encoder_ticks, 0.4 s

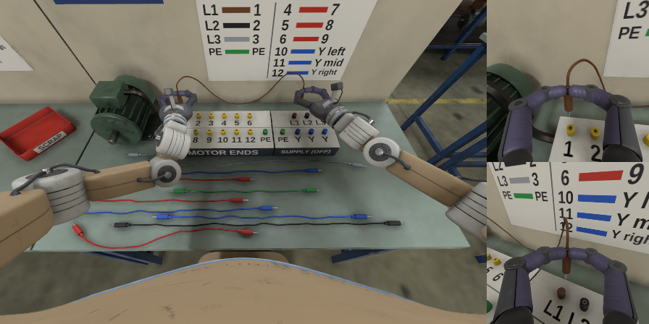R joints 39 36 -57 83 9 -8 144, 630 -193 158, 90 43 -11, 42 -90 -5, 2, tips 0 -10 130, 0 8 131. L joints 47 19 -86 78 63 -47 128, 621 210 156, 98 16 -10, 16 -99 -1, 2, tips 0 9 130, 0 -9 131. Torso joints 509. Base. Head 0 57. Camera 91 -1 565, 54 0 -84, 0 -100 0
2487,2455,1394,2991,2153,1954,3686,2,0,-10,130,0,8,131,2584,2268,1067,2933,2761,1508,3505,2,0,9,130,0,-9,131,509,0,0,2048,2047,2699

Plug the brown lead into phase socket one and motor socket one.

2437,2404,1383,2931,2257,2031,3615,0,0,-2,125,0,-5,123,2546,2229,1045,2840,2810,1595,3538,0,0,-4,119,0,13,114,510,0,0,2048,2048,2699
